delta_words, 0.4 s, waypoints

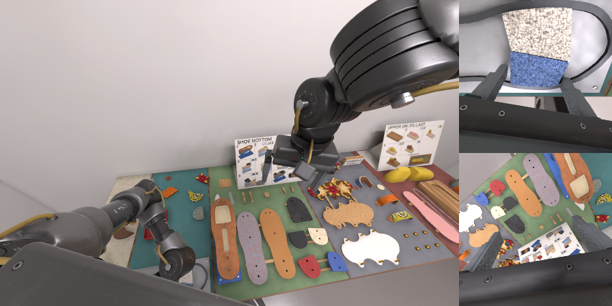R 150 318 222, 0 100 0, -98 0 22, 110. L -188 780 33, 0 100 0, 100 0 -9, 85. Base. Camera 1604, 0 71 71, 100 0 0

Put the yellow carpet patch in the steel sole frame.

R right 0 L up 29 away 61 tipaway 0 open 21 B500500500
